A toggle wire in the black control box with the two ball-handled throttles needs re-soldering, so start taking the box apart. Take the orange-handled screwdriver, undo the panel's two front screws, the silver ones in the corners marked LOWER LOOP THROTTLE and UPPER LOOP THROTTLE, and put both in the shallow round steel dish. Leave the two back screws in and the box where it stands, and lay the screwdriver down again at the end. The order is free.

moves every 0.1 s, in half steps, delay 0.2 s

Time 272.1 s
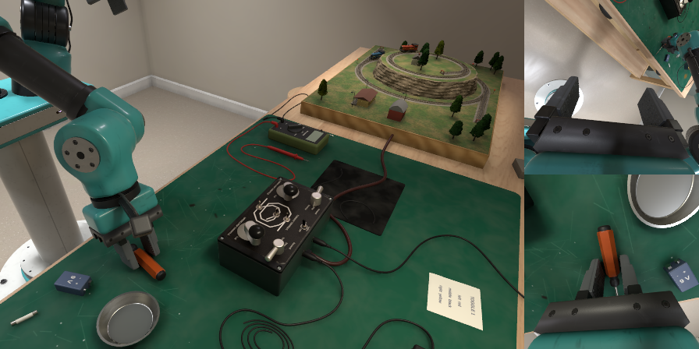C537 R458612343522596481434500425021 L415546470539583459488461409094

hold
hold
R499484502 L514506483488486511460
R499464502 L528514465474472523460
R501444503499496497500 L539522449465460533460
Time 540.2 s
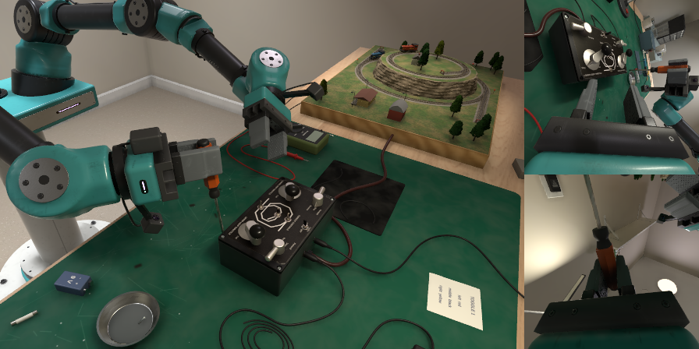C537 R491563347597494523478514597017 L510586386503540408438429467044

R500500492509546497500
R500502492509546497500
R500500492508548496500
R500500494508548496500
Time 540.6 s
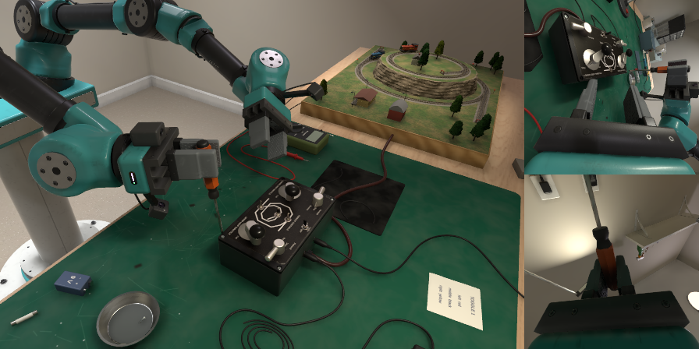C537 R491563345598490483517506598017 L510586386503540408438429467044

R498500493509548497500
R498500493509548497500
R496502492510552495500
R496500492510554495500
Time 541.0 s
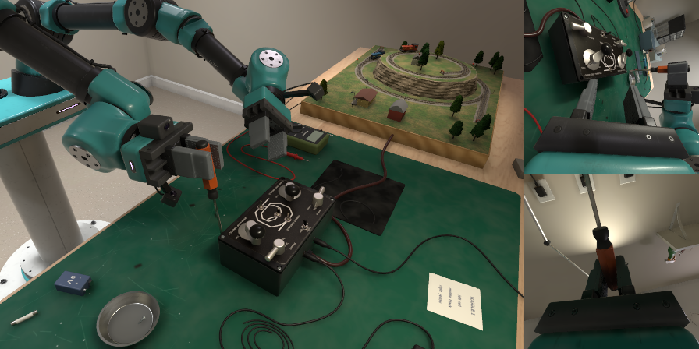C537 R490563344588489454547500588017 L510586386503540408438429467044

R496500492512554495500
R494502494512558495500
R492504493513562493500
R491504495511562493500
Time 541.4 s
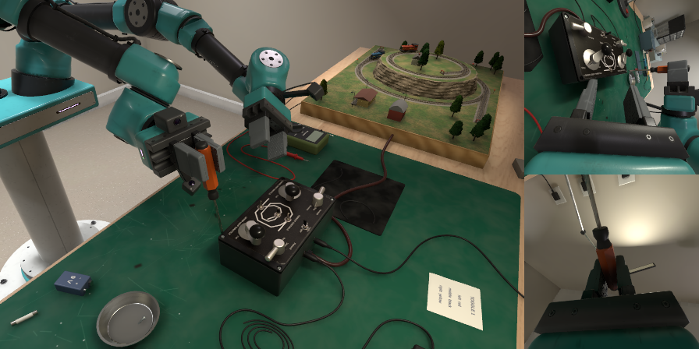C537 R489564342557492418581490557017 L510586386503540408438429467044

R490506497510554495500
R494506500508540496500
R496504499503524497500
hold
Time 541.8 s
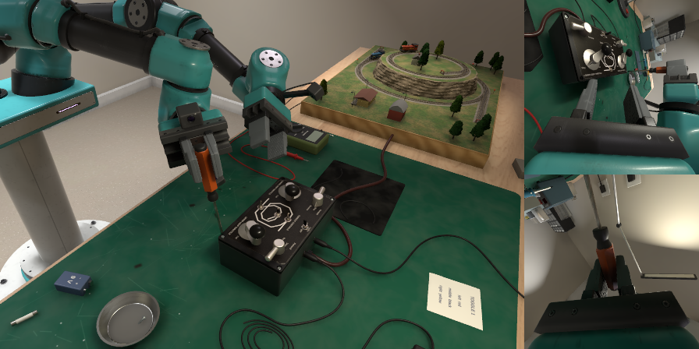C537 R487565341526497403595485526017 L510586386503540408438429467044

hold
hold
R500508500
R500516500
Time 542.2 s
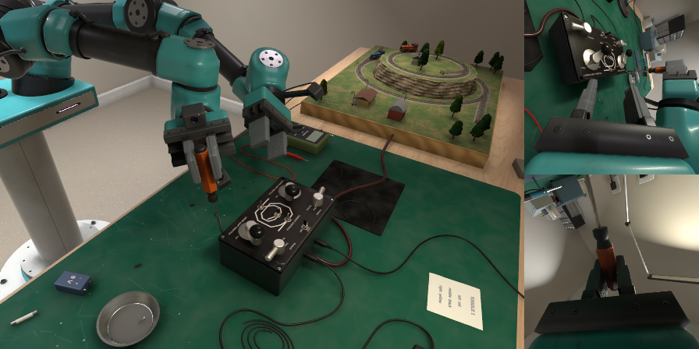C537 R487565341522497403596484522017 L510586386503540408438429467044

hold
hold
R504512501497488501500
R506512502494472505500
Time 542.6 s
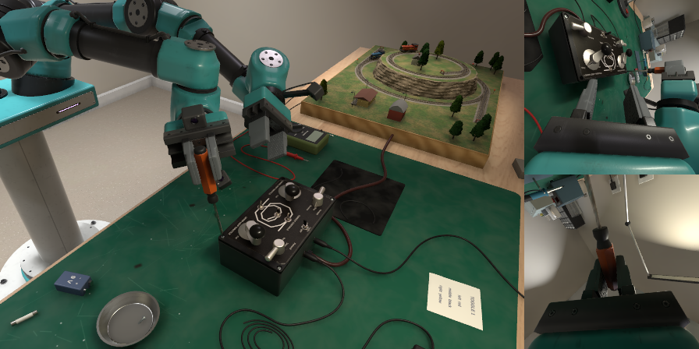C537 R487565341522497403596483523017 L510586386503540408438429467044

R508512502492456506500
R510512503491444508500
R509512505489440507500
R508512507489440507500
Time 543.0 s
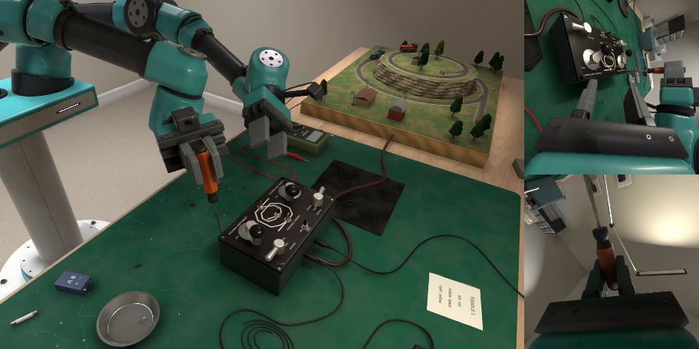C537 R488565342555491417582489556017 L510586386503540408438429467044

R508512507489440509500
R508512507491442510500
R506512508491444510500
R505512510489448509500
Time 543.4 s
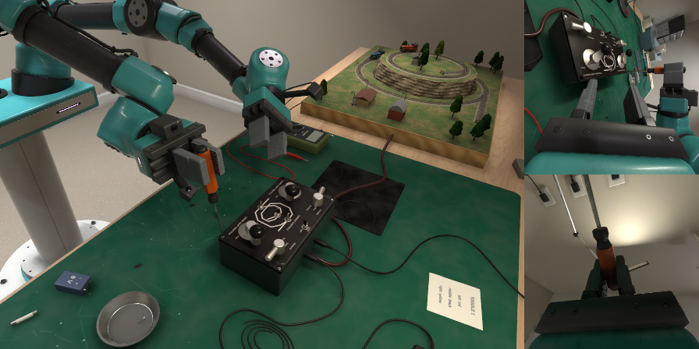C537 R490565343585488449551498586017 L510586386503540408438429467044

R503512509489448507500
R503512509491450508500
R501512509489450507500
R501512509489450507500
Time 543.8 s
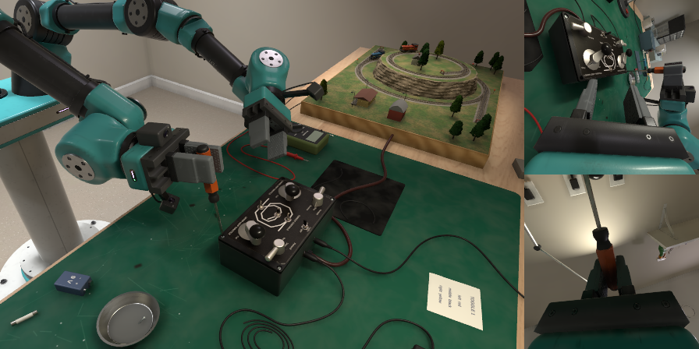C537 R491565345597489480521505598017 L510586386503540408438429467044

R500512508489450507500
R500512508489450507500
R499512510490450505500
R497512510490450505500
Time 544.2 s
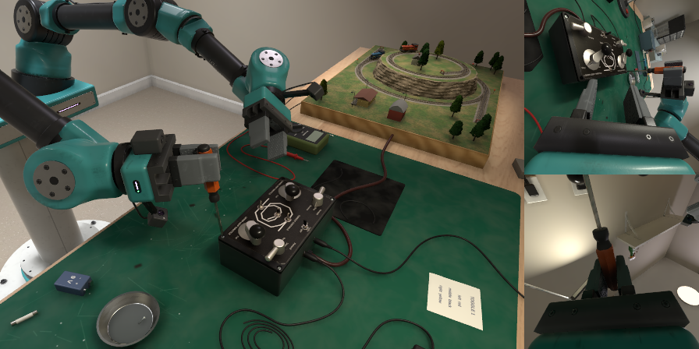C537 R491565347598493517484512598017 L510586386504540408438429467044

R498512508490456505500
R496512505492466504500
R497506503495478503500
R499494502
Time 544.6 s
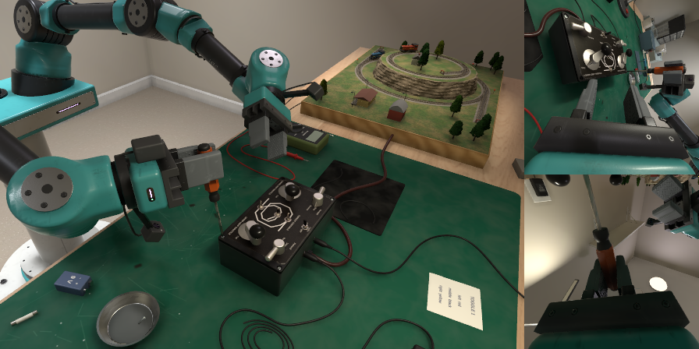C537 R490566349589498546455517587017 L510586386504540408438429467044

R502488501500504500500
R503488499503518499500
R504492495507532498500
R502496492508544496500
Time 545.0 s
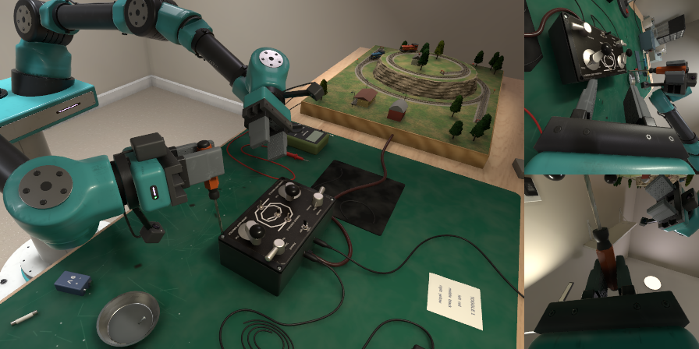C537 R491564348591497542459517590017 L510586386503540408438429467044

R502498492508550496500
R502500492509550497500
R502500492509548497500
R500500492509548497500
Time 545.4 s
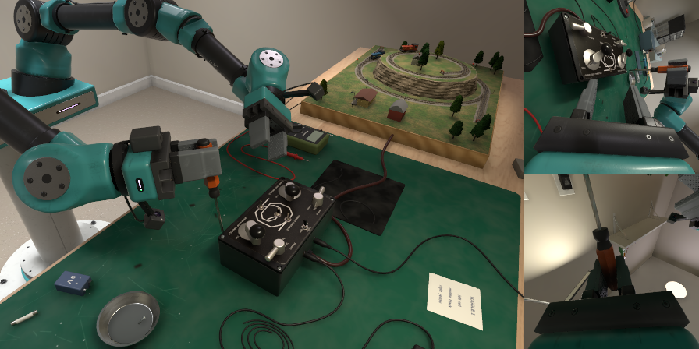C537 R491563346599491507494511599017 L510586386503540408438429467044

R500500492509548497500
R500500492509548497500
R499500491508548496500
R498498493508548496500
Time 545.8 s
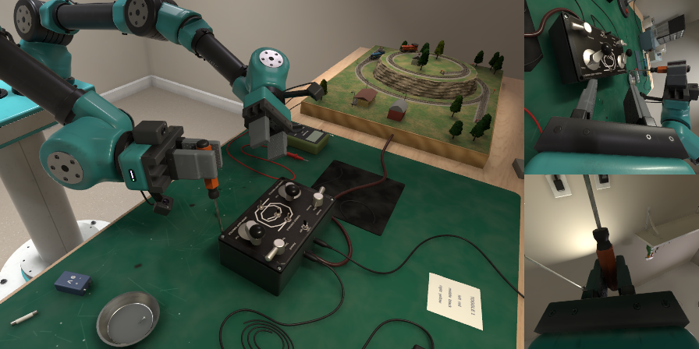C537 R491564345597489476524504597017 L510586386503540408438429467044

R498498493510550495500
R497498491510554495500
R497500491510556495500
R494500492510558495500
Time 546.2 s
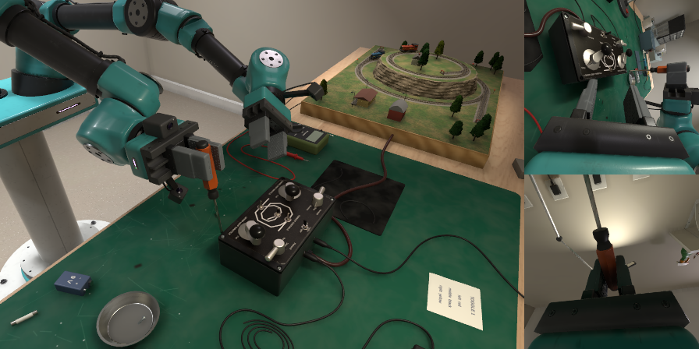C537 R490563343581489442558497581017 L510586386503540408438429467044

R492502493513560493500
R492502493513562493500
R491504495511560493500
R492504498508548494500
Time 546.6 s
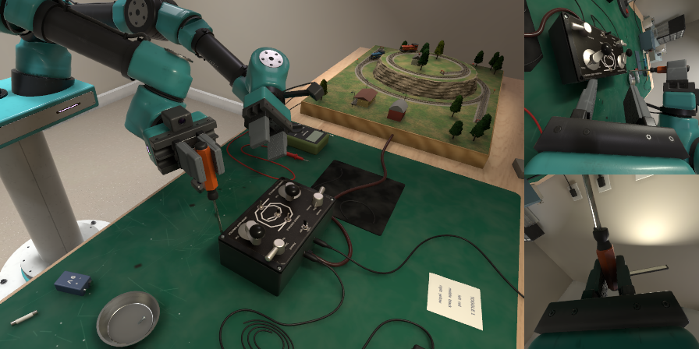C537 R488564341547493412587488548017 L510586386504540408438429467044

R494508500507534498500
R496514499503518499500
R498516499
R500514500
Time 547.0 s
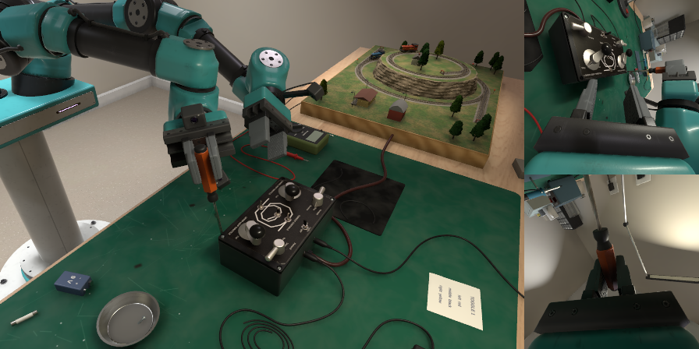C537 R487566341522497403596484522017 L510586386504540408438429467044

hold
hold
R504512499499486502500
R506512502495472503500
R508510502492456506500
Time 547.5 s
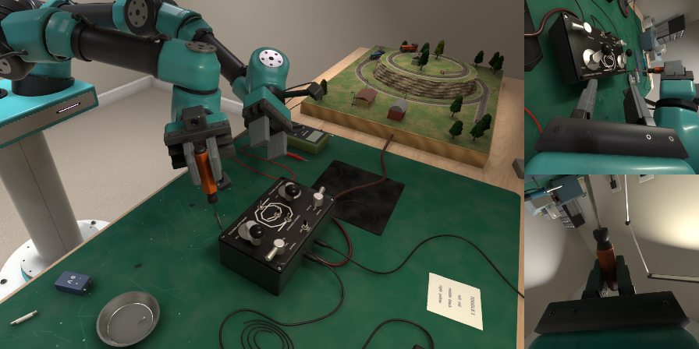C537 R487566341523495403596484523017 L510586386503540408438429467044

R510510503489444507500
R510512503489440507500
R509512505489438509500
R508512507489438509500
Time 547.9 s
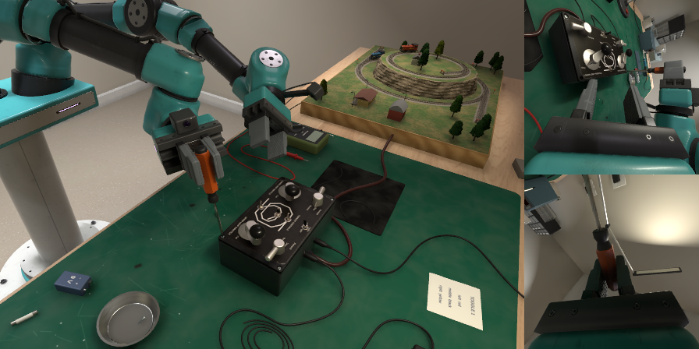C537 R488565342554490417583489555017 L510586386503540408438429467044

R508512509489442509500
R506512508489444509500
R505512510489446509500
R503512509489448507500
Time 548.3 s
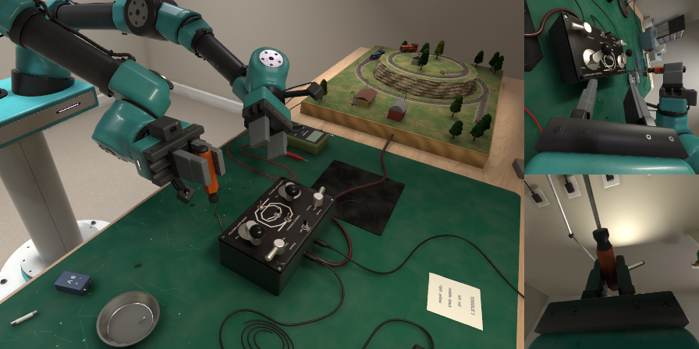C537 R490565343585487449552498586017 L510586386503540408438429467044

R503512509491450508500
R501512509491450508500
R501512511489450507500
R499512510489450507500
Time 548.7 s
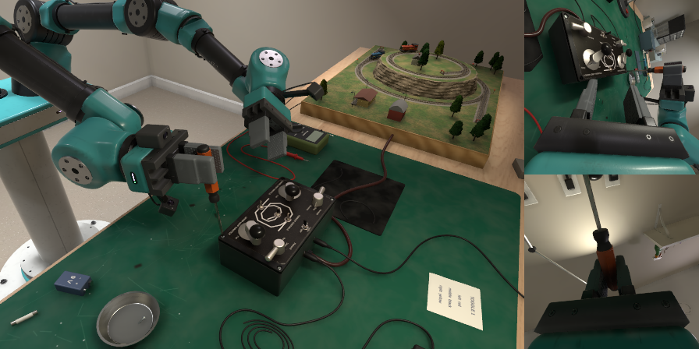C537 R491565345598489484517506598017 L510586386503540408438429467044

R499512510489450507500
R497512510490450505500
R497512510490448505500
R498512508490454505500
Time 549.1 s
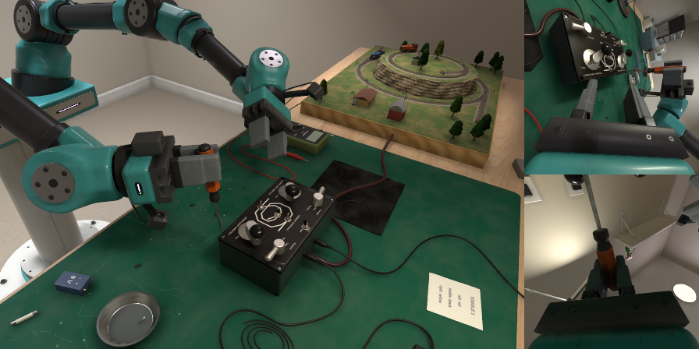C537 R491566347598493521480513597017 L510586386504540408438429467044

R496512507492466504500
R496506505495480503500
R499494504
R500488500500504500500
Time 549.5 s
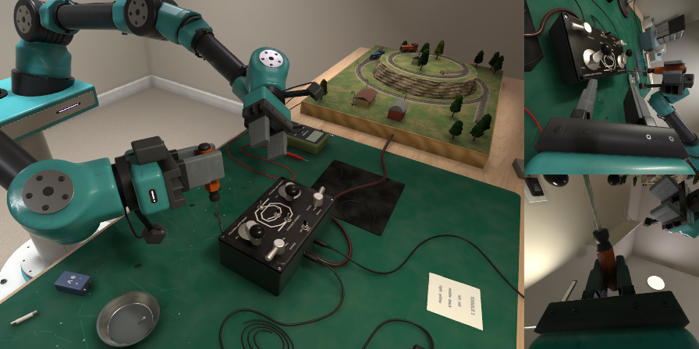C537 R490566349588497548453517587017 L510586386504540408438429467044

R501488496503516499500
R504494495507530498500
R504496495509542497500
R502498492509550497500
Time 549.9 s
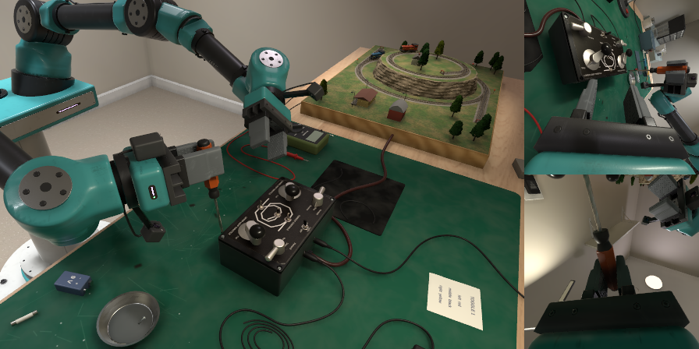C537 R491564348592495539463516591017 L510586386503540408438429467044

R502502492507550498500
R500502492509548499500
R500500492509548497500
R500500492509548497500
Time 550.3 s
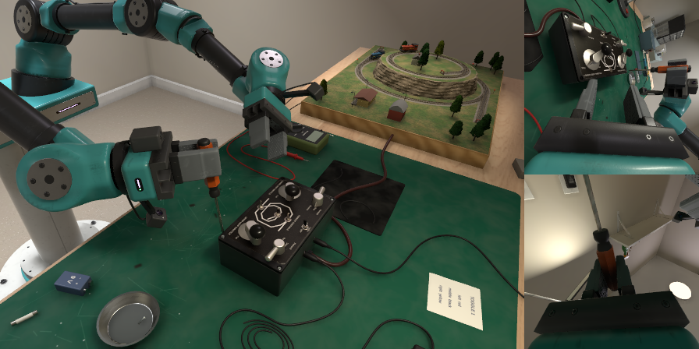C537 R491564346599490503498510599017 L510586386503540408438429467044

R500500492509548497500
R499498491509548497500
R498500493508550496500
R496500492510552495500
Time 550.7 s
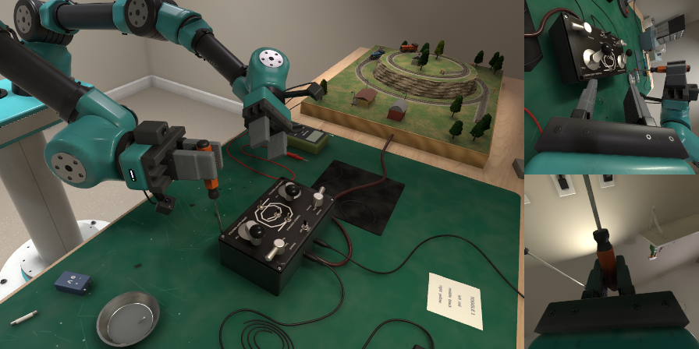C537 R491564344595489472529504596017 L510586386503540408438429467044

R496500492510554495500
R496498492510556495500
R494500492512558495500
R492502491513560493500
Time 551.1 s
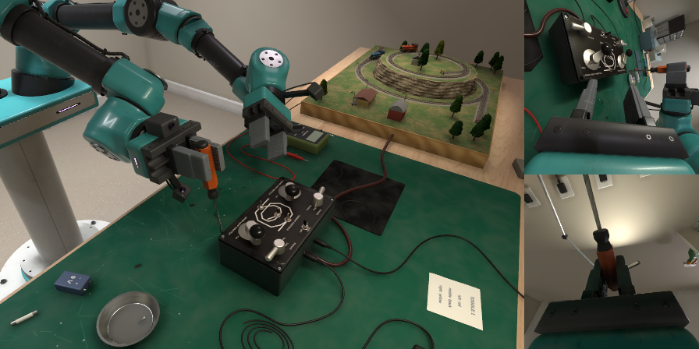C537 R490564343577489437563496578017 L510586386503540408438429467044

R492504493511562493500
R490506497510558495500
R492506500510548495500
R494508498506534495500
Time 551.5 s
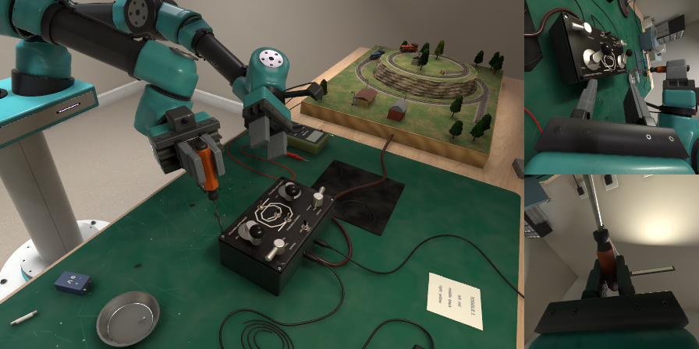C537 R488564341541493409590487542017 L510586386504540408438429467044

R496514499503516499500
R498514499
R500514500
hold
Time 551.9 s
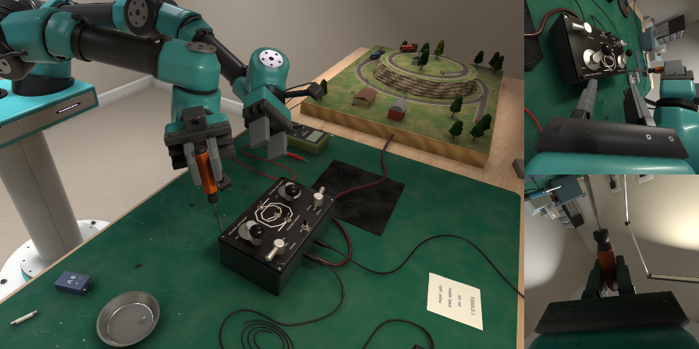C537 R487566341522496403596483522017 L510586386503540408438429467044

hold
R504512501497488503500
R507512504492472504500
R508510502492456506500
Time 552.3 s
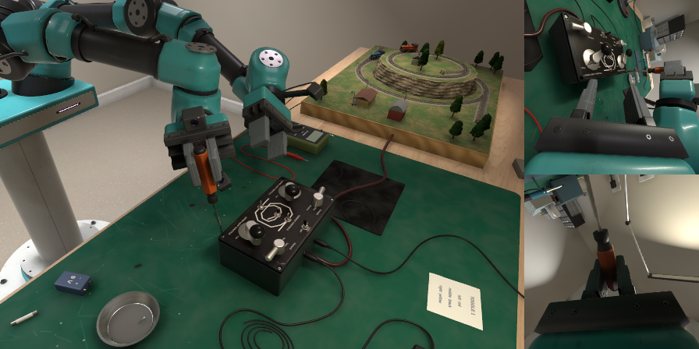C537 R487566341525494403595484526017 L510586386503540408438429467044

R510510503491444508500
R510512503489438507500
R509512505489438507500
R508512507489438509500
